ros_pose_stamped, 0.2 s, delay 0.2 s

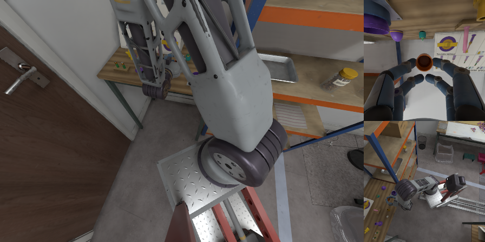R 795 -51 929, 73 -66 -20, 67 74 0, 28, tips 18 -22 147, 18 23 147, -18 9 142, -18 -9 142. Base. Head -25 62. Camera 287 163 1313, 43 -20 -88, -42 -91 0
pose: {position: {x: 0.7950, y: -0.0506, z: 0.9286}, orientation: {x: 0.278, y: 0.723, z: -0.228, w: 0.591}}
gripper: {position: 0.0283}
thumb: {thumb_x: 0.0184, thumb_y: -0.0218, thumb_z: 0.1467}
index: {index_x: 0.0184, index_y: 0.0226, index_z: 0.1466}
middle: {middle_x: -0.0184, middle_y: 0.0088, middle_z: 0.1424}
ring: {ring_x: -0.0184, ring_y: -0.0086, ring_z: 0.1424}
base: {forward: 0.0000, left: 0.0000, turn_left: 0.000}
head: {pan: -0.437, tilt: 1.082}

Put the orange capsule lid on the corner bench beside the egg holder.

pose: {position: {x: 0.7924, y: -0.0479, z: 0.8566}, orientation: {x: 0.273, y: 0.715, z: -0.227, w: 0.602}}
gripper: {position: 0.0138}
thumb: {thumb_x: 0.0184, thumb_y: -0.0115, thumb_z: 0.1436}
index: {index_x: 0.0184, index_y: 0.0074, index_z: 0.1420}
middle: {middle_x: -0.0184, middle_y: 0.0095, middle_z: 0.1420}
ring: {ring_x: -0.0184, ring_y: -0.0093, ring_z: 0.1420}
